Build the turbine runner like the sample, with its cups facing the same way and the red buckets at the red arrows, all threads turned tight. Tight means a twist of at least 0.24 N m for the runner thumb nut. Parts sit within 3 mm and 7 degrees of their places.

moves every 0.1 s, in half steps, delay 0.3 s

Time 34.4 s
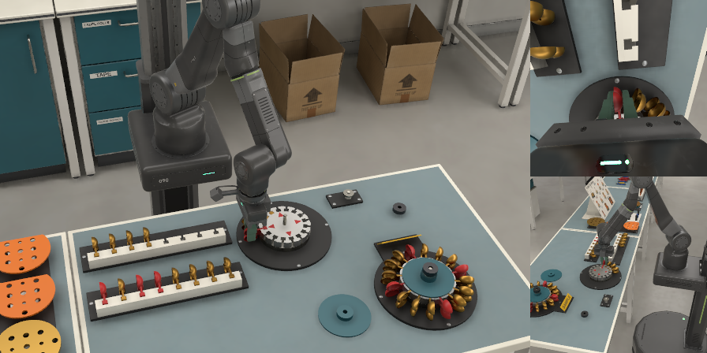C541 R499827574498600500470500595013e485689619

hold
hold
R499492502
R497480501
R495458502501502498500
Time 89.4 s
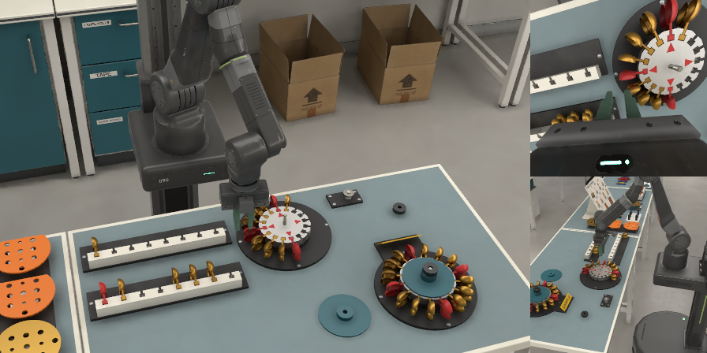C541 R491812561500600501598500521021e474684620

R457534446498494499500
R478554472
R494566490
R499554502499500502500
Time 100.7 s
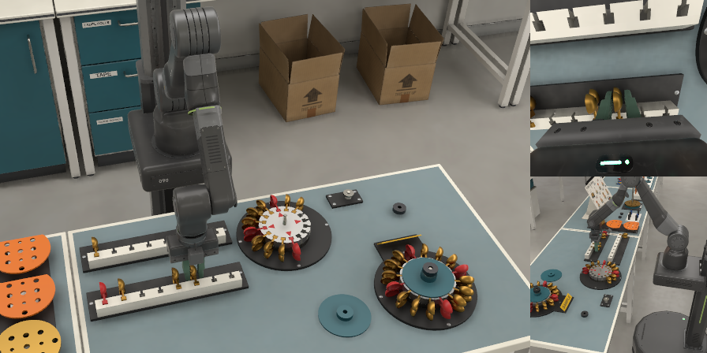C541 R467827540500600500595500530020e467696598

hold
hold
hold
hold
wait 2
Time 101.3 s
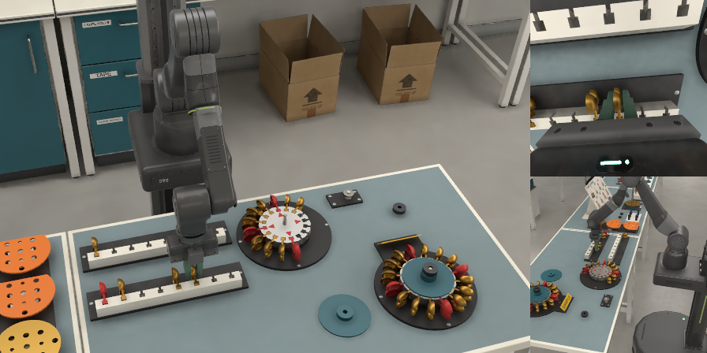C541 R467827540500600500595500530014e467696598

R501482503
R501462503
R501432503
R503414504
R516426514500504500500
R536452531500510500500
R566478551500522500500
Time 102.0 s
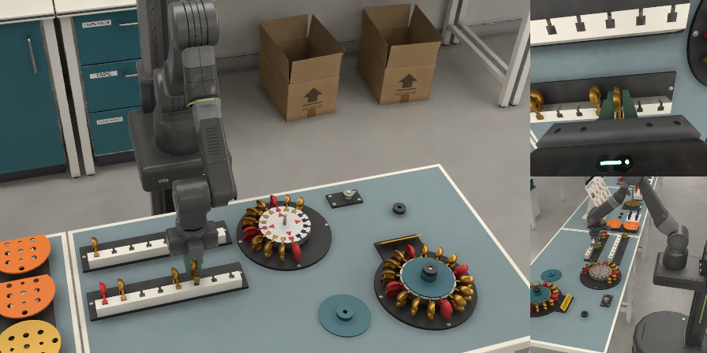C541 R467817540500600500595500530014e465690606

R590492571500534500500
R601500581501546498500
R605498583501556498500
R605498583501560498500
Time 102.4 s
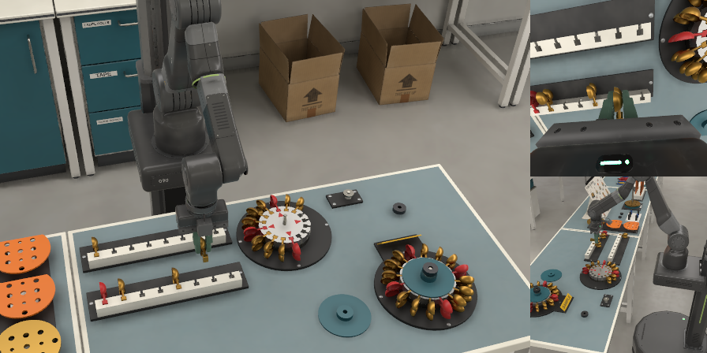C541 R477808548500600500598500518014e469685616

R605498583501560498500
R603500582501560498500
R605498583501560498500
R605498583501560498500
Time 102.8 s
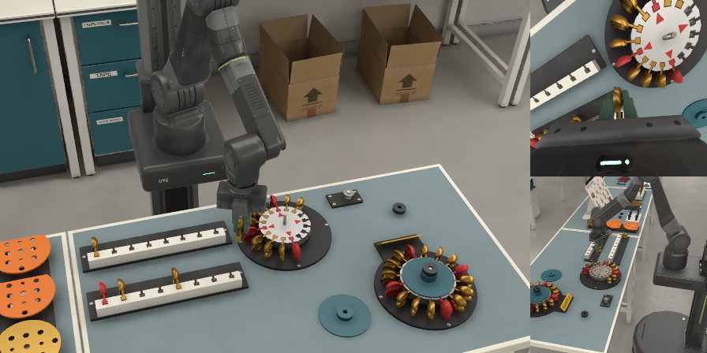C541 R500808565500600500598500478014e478683626

R603500582501556498500
R598508578502544496500
R586518570502532496500
R560540546501520498500
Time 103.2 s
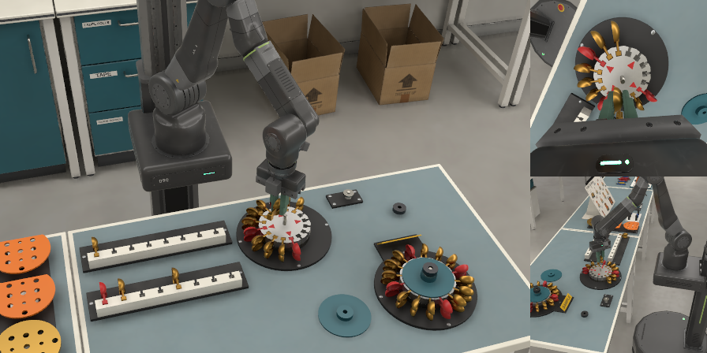C541 R522808582500600500579500439014e487682635

R531556524501510498500
R510550507
R500530500
R497512501
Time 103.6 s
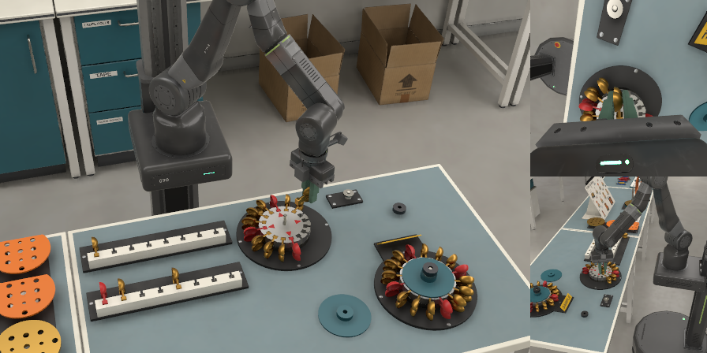C541 R538815595501600500564500424014e497687637

R497502501
hold
hold
hold
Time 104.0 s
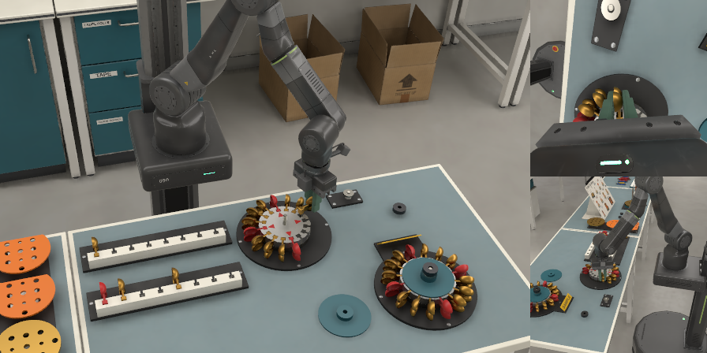C541 R539821595502600501564500423014e499688636

hold
R496498500
hold
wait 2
R497500501
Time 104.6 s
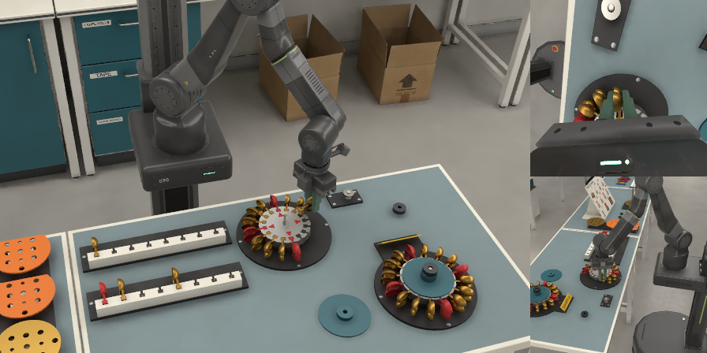C541 R539821595502600501564500423014e499688636

R497504501500498500500
R497508501
R498508499
R497508501
R497510501
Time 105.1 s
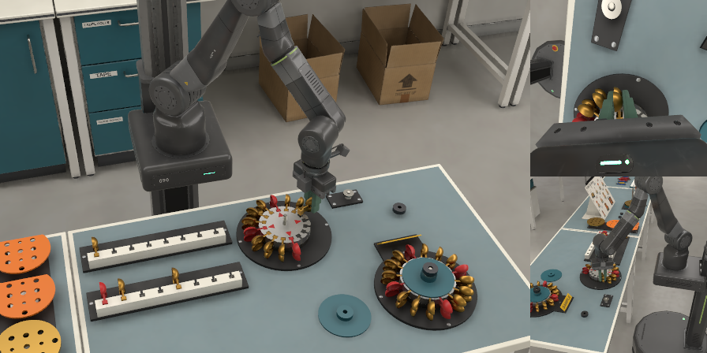C541 R539822595502600501565500424014e500689635

R497514501
R498516499
R497514501
R497510501
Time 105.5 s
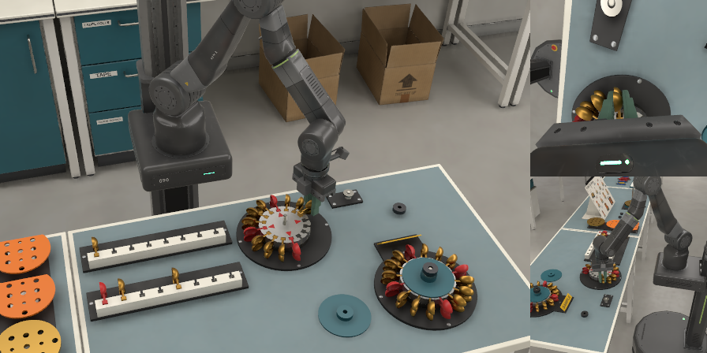C541 R539825595501600501565500424014e502690634

hold
hold
hold
R497498501500500500510
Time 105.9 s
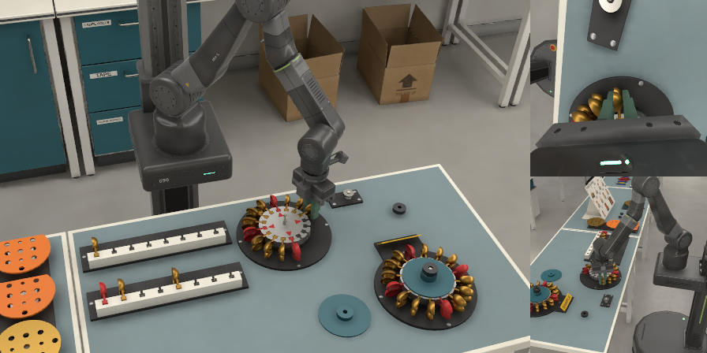C541 R539827595501600501565500424014e503692633

R497498501500500500507
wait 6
R497492501
R497478501
R496454500
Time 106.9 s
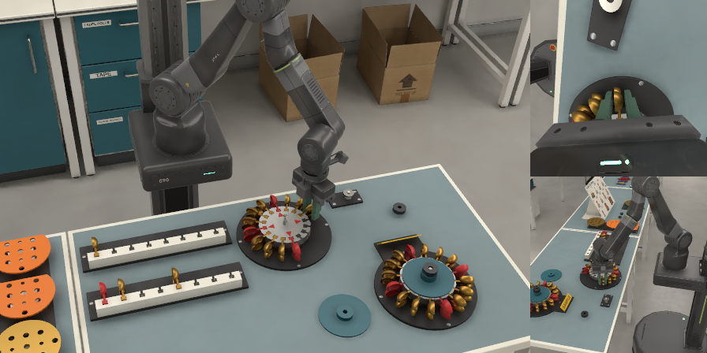C541 R539827595501600501565500424021e503692633

R491428496
R470430484500498500500
R438454466500494500500
R411480449500488500500
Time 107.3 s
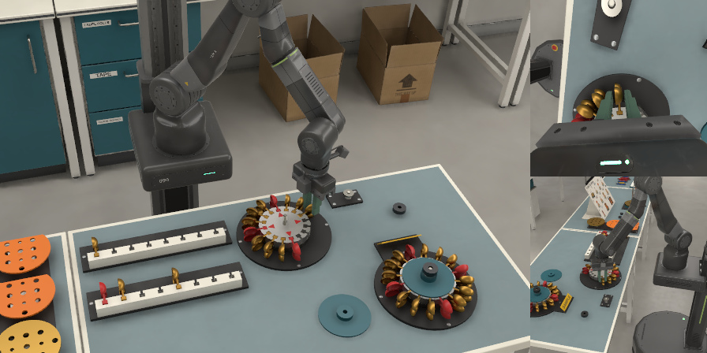C541 R538818594502600501565500424021e497687636

R396494440499482502500
R390500437499476502500
R388500438499470502500
R386498437500464500500
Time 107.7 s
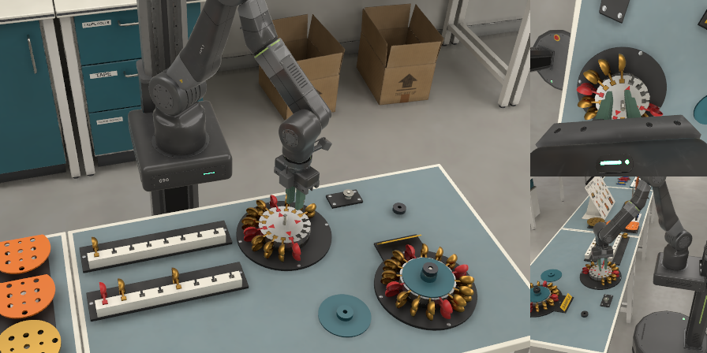C541 R521812585501600501571500429021e486683634

R386500437499462502500
R387500435497460501500
R389500436497460501500
R387500435499460502500
